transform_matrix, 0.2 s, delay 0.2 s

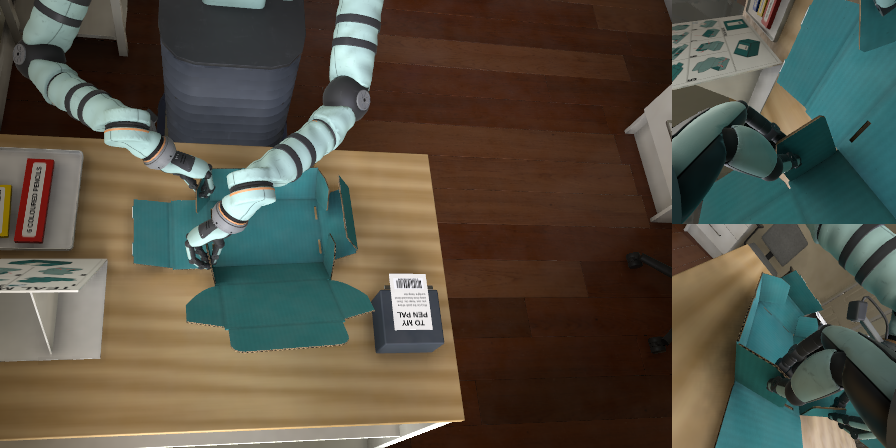R 475 -66 73, 16 18 -97, 23 95 21, 0, tips 13 33 103, 18 42 104, 3 42 105. L 625 -49 71, 35 16 -92, -14 98 12, 0, tips 13 -32 104, 18 -42 105, 4 -42 105. Base. Camera 1066 -64 1221, -40 21 -89, 7 98 19
right matrix: -0.959 0.234 0.158 0.475 0.261 0.948 0.181 -0.066 -0.108 0.215 -0.971 0.073; gripper: 0.000; thumb: 0.013 0.033 0.103; index: 0.018 0.042 0.104; middle: 0.003 0.042 0.105
left matrix: -0.925 -0.145 0.351 0.625 -0.092 0.982 0.162 -0.049 -0.368 0.118 -0.922 0.071; gripper: 0.000; thumb: 0.013 -0.032 0.104; index: 0.018 -0.042 0.105; middle: 0.004 -0.042 0.105
base: 0.000 0.000 0.000

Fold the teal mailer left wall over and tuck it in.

right matrix: -0.949 0.269 0.164 0.464 0.296 0.939 0.176 -0.061 -0.106 0.216 -0.971 0.072; thumb: 0.016 0.058 0.090; index: 0.016 0.026 0.096; middle: 0.004 0.032 0.100
left matrix: -0.928 -0.105 0.356 0.615 -0.054 0.987 0.149 -0.051 -0.367 0.119 -0.922 0.067; thumb: 0.016 -0.059 0.090; index: 0.015 -0.023 0.096; middle: 0.004 -0.033 0.099
